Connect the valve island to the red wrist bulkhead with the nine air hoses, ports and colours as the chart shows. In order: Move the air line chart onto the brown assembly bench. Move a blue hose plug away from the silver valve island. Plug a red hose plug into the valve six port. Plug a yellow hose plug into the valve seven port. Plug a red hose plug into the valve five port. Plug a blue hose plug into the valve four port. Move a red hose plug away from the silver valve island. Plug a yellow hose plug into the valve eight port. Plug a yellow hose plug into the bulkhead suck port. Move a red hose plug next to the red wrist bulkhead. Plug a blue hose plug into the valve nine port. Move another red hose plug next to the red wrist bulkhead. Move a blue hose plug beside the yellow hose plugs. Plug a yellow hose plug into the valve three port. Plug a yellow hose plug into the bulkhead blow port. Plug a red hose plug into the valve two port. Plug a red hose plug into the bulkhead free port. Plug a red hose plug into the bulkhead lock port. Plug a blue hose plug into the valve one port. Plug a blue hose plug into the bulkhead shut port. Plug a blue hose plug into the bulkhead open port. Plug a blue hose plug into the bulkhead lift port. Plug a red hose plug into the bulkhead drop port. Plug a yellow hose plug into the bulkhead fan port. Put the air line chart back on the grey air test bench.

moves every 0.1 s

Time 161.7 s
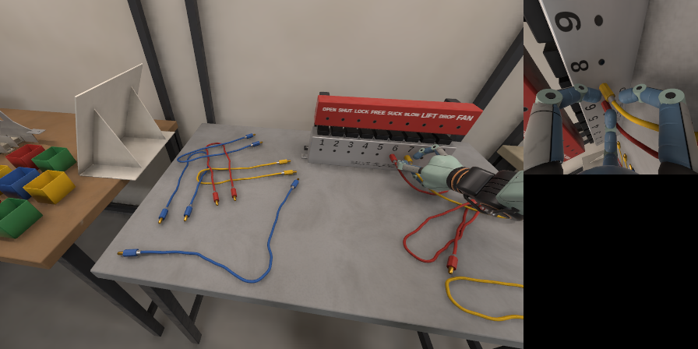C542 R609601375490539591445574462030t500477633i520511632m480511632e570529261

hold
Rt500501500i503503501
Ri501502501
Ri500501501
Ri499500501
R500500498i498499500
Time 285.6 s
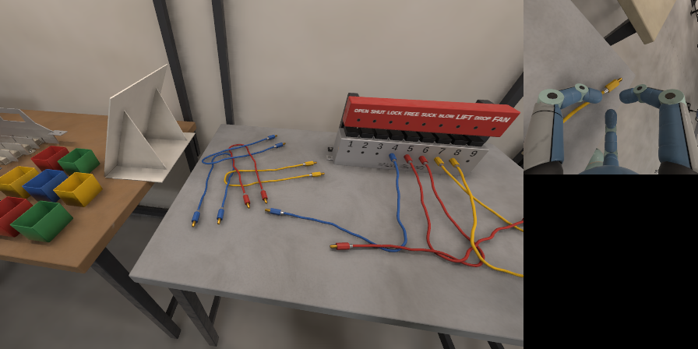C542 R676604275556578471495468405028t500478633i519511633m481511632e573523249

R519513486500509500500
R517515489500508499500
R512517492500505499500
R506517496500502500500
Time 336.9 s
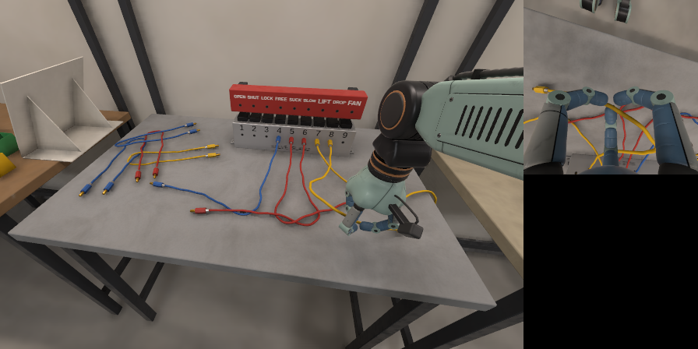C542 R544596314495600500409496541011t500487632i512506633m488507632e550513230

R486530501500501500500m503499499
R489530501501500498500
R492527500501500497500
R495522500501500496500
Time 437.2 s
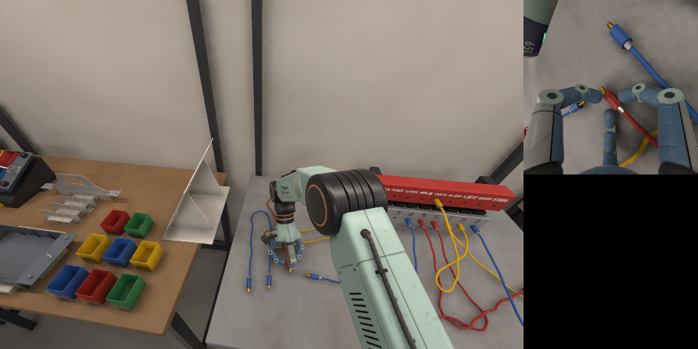C542 R520676333509578438488562577026t500478633i519509632m481509631e530569309

Ri500503501m500503502
hold
Ri500504501m500504502
Rt500505500i496501501m504501501
R500505499i496500501m504500501
R500507499t500505500i496499500m505499500
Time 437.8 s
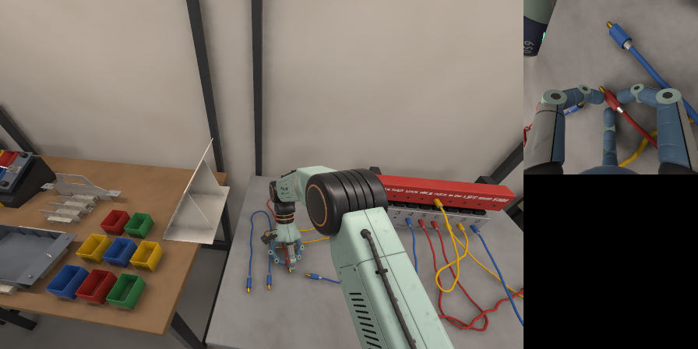C542 R520676333509579439488562578021t500482632i517507632m483507632e530569309

Rt500499500i499502500m501502500
Rt500502498i495500497m505500497
Ri495500498
Rt500503499
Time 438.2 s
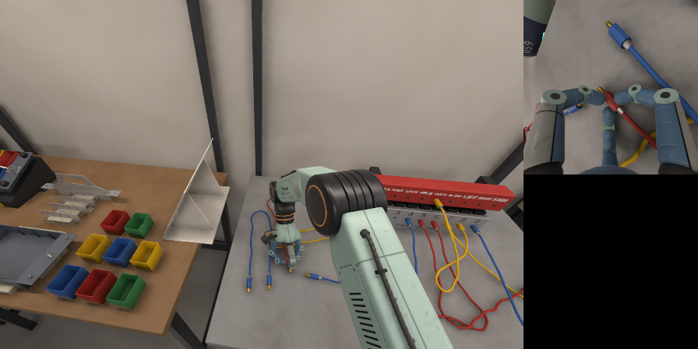C542 R520676333509578439488562578016t500483631i515506630m486505630e530569309

R500502498m502502501
R501499498
R500495499m502501500
R500490500t500503499i495499498m505499498
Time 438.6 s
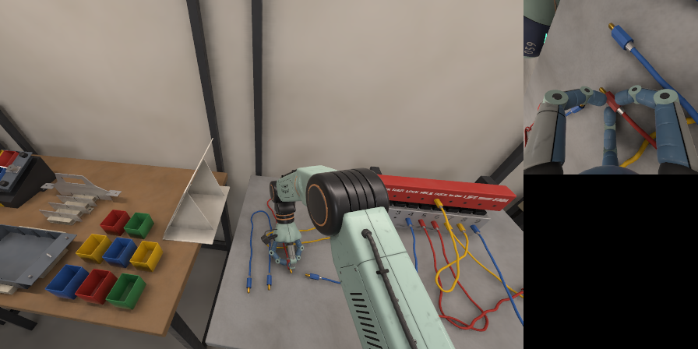C542 R520675332509578438488563577015t500485631i514507631m486507631e530569308

R500486500t500503499i494498497m506498497
R500486500t500503499i493498497m507498497
R500491500i493497496m507497496
Rt500502499i492497495m508497495
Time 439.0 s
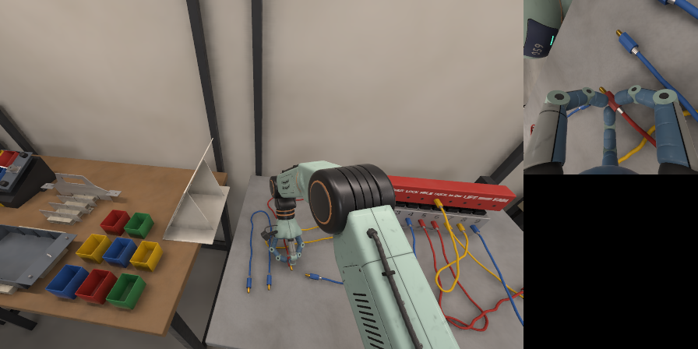C542 R520670332509578438488563577013t500487630i514506632m486506632e530565307

Rt500502499i491497495m509497495
R500500500t500503499i490496494m510497494
R501499500i489496493m511497493
R504497503500495500500t500503499
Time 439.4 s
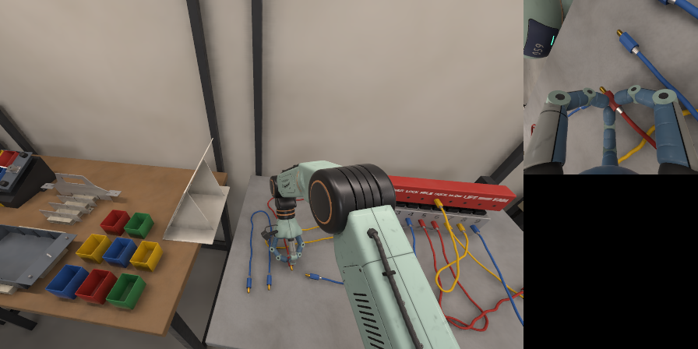C542 R521670332510578438488563577012t500489629i514506632m486506632e531565307

R509495506500489500500i488495492m512496492
R514492508500482500500i487495491m513496491
R518489511500477500500
R521487513500475499500i488496492m512497492
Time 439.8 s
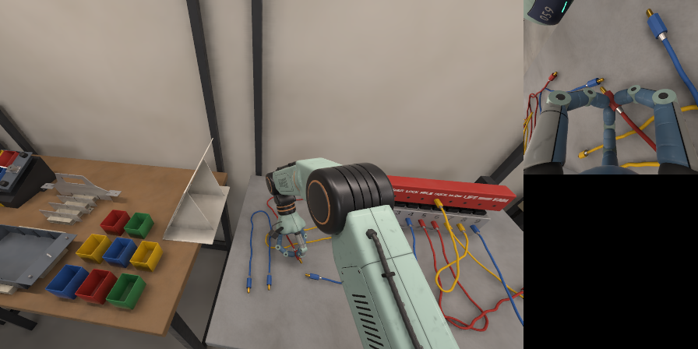C542 R528666337527578443466563570012t500489629i514506632m486506632e529564306

R522488513500475499500t500501500
R523489515500474499500
R524489518500474499500i488497492
R524490521500475500500m512498492
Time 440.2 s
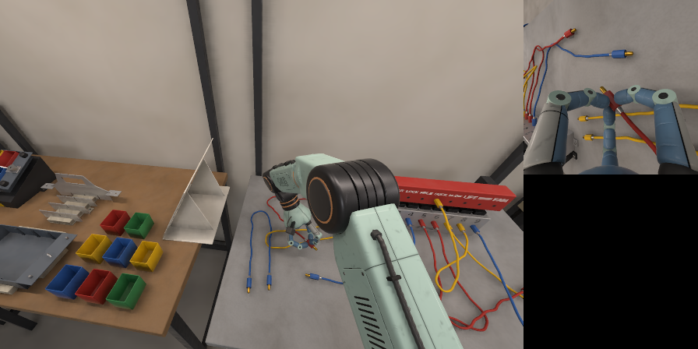C542 R539661344546578457443563552011t500489629i514506632m486506632e529561304

R525491524500474500500t500500501
R526493527500474499500
R526495528501475499500
R527497532501474500500
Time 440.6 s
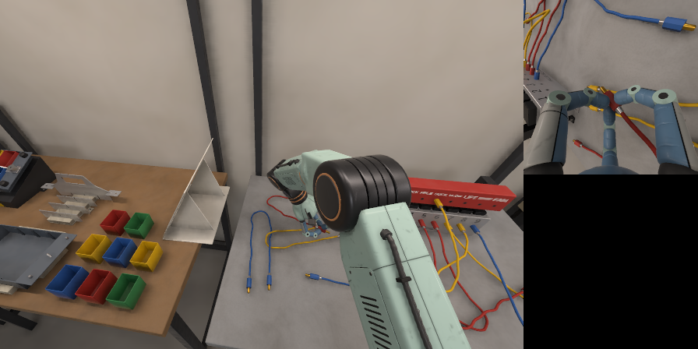C542 R550658355558578475428563530012t500489629i514506632m486506632e531558303

R527498534500474500500i488498492
R526499535501474500500m512499492
R524500536501474500500
R523502537501474500500t500499501
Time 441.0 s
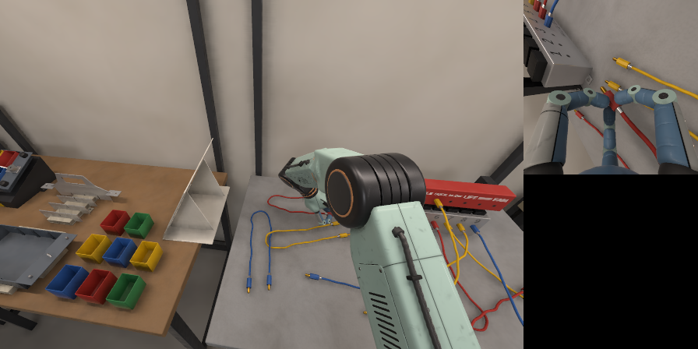C542 R563658373562578501422562496012t500489629i514506632m486506632e535557303

R522505538501476500500
R521511541501482500500
R519519543501489500500m513499492
R511530532501497500500t500500501i487497491
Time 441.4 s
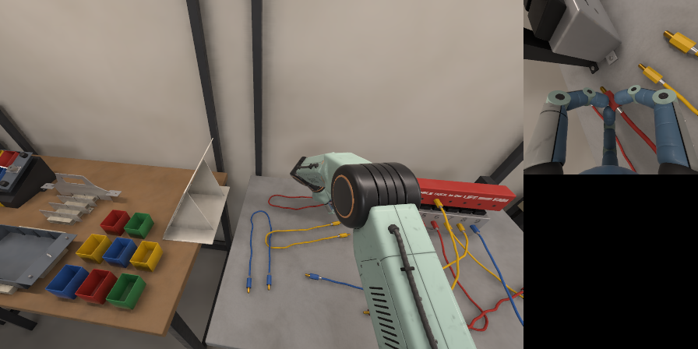C542 R570662389561578515425562480012t500488630i514506632m486506632e540565308

R503537518501502500500
R499532508
R499521502502501500500
R500511500i488498492
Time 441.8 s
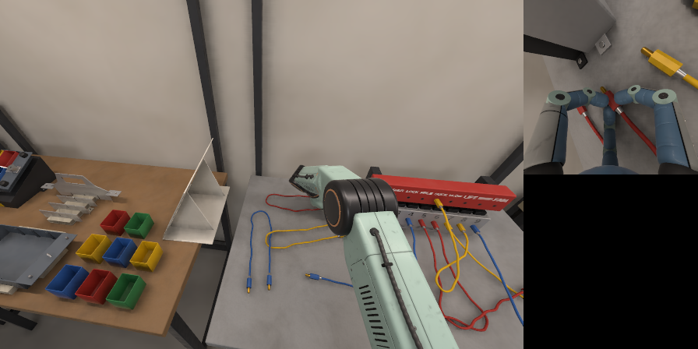C542 R572675394561578514424563482012t500488630i514506632m486506632e540578313

hold
Rt500500501
hold
Ri491498494m509498494
Rt500500501i497499498m504500498
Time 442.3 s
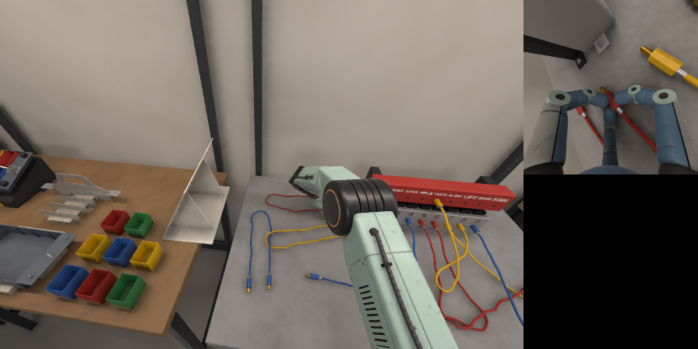C542 R571676394561578514424563482013t500488631i514506632m486506632e540578313

Rt500499500i501501500m499501500
Rt500497500i503502500m497502500
Rt500494500i505503500m495503500
Rt500491501i506504500m494504500
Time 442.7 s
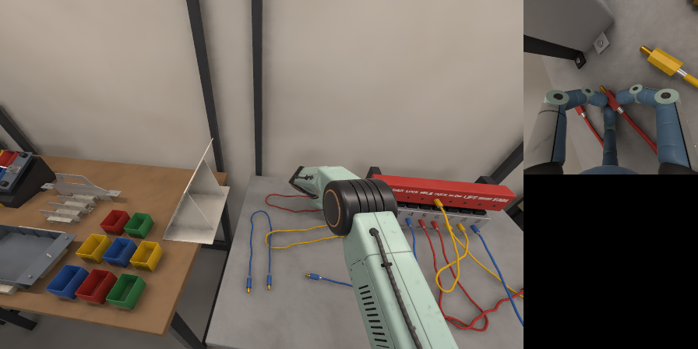C542 R571676394561578514424563482018t500485631i517508632m484507632e540578313

Ri503503501m496503501
Ri502503501m498503501
Rt500498501i501503501
Ri501503501
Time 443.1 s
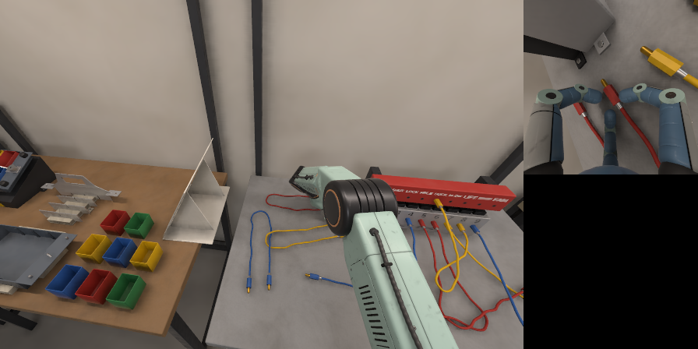C542 R571676394561578514424563482029t500478632i520510632m480511632e540578313

Rt500499501i501503501
Ri501503501
R500500500m500502500
R500497500i501503501
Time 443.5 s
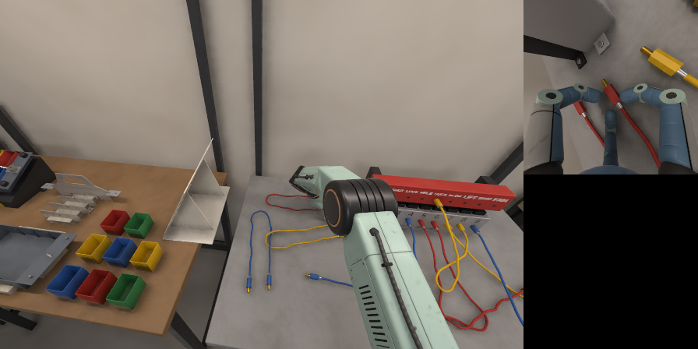C542 R571675394561578514424563482030t500477633i520512633m480512632e540578313

R500492500i501503501
R500483500i500501500m500499500
R500476500i500499500m500499500
R500470500i499498499
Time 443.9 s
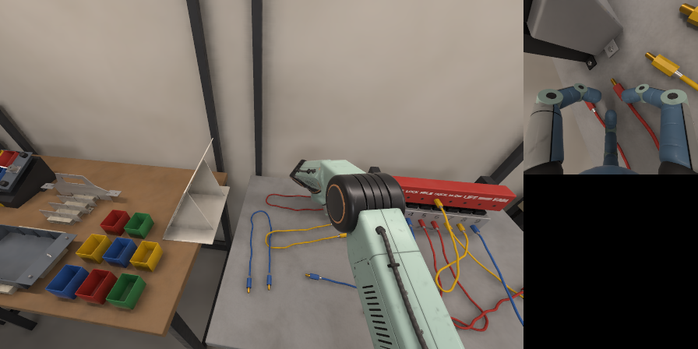C542 R572669394561578514424563482031t500477633i521513633m480512632e540574312

R500470500
R500481500
R500494500
hold
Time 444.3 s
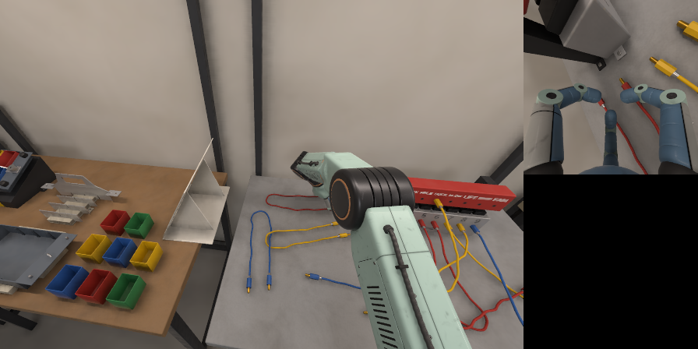C542 R571660394561578514424563482030t500477633i520512632m480512632e541568310

hold
R491499492500504500500t500502499i498498499m502499499
R480498483500509500500t500504498i495497497m505497497
R470496474500517500500t500501499i499499499m502499499
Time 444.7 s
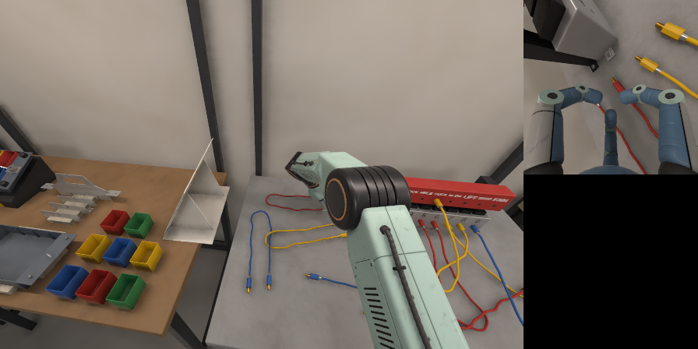C542 R567660390562578511423563487026t500479632i518510631m482511631e538567309

R464496468499523500500t500499501i501501501m499500501
R464496468499525500500i502501502
R466496470499526500500
R469496473499526500500
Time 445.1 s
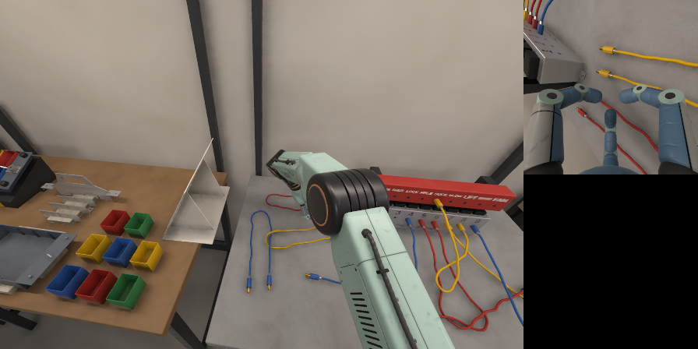C542 R550657375561578485424563519028t500478633i519511632m481511632e530569308

R471497474499527500500
R472497475499527500500
R473497476499527500500
R474497476499526500500
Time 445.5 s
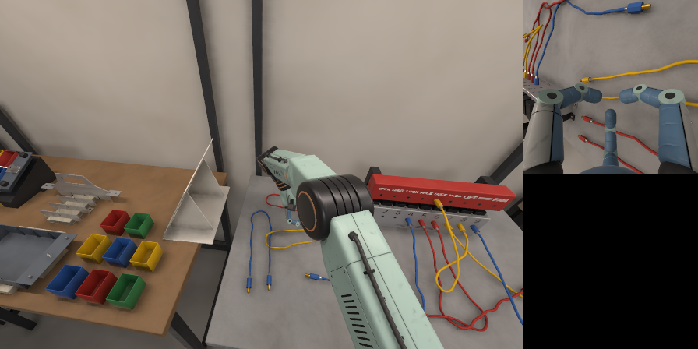C542 R539656364552578465436563544028t500478633i519511632m481511632e527574309

R475497476500526500500
R474497476500527501500
R474497476499527501500
R474497475499526501500
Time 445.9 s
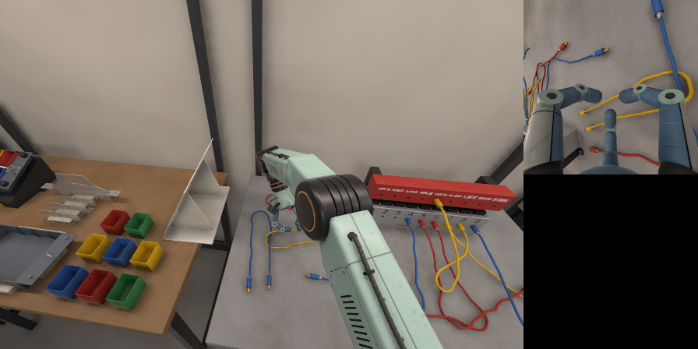C542 R526655353535578448458563565028t500478633i519511632m481511632e526573309

R473497474500526501500
R471497472500527500500
R470499470499527501500
R470506468499526501500
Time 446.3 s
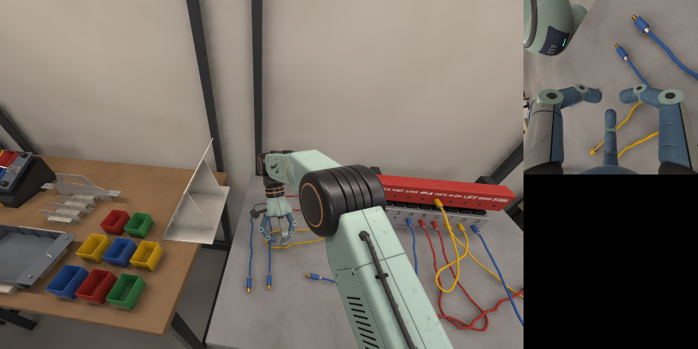C542 R511654339510578438489563577028t500478633i519511633m481511632e527565306

R472513467500524501500
R482520476500519501500
R494523486500513501500
R500516494500507501500
